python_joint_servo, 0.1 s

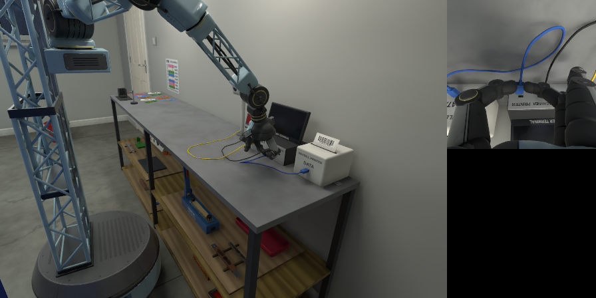R joints 68 77 42 86 -57 24 -101, 706 -451 60, 35 9 -93, -9 99 6, 11, tips 0 -20 158, 30 103 174, 0 14 160, -30 95 176. Torso joints 713. Camera 109 -1228 480, 42 82 -38, 90 -44 2
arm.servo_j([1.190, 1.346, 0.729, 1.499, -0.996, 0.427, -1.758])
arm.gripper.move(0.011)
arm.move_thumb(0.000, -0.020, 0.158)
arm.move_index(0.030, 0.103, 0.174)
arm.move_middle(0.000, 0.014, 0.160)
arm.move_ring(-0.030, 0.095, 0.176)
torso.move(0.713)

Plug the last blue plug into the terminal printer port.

arm.servo_j([1.183, 1.387, 0.756, 1.445, -0.974, 0.457, -1.850])
arm.gripper.move(0.000)
arm.move_thumb(0.000, -0.004, 0.149)
arm.move_index(0.030, 0.108, 0.170)
arm.move_middle(0.000, -0.010, 0.146)
arm.move_ring(-0.030, 0.094, 0.176)
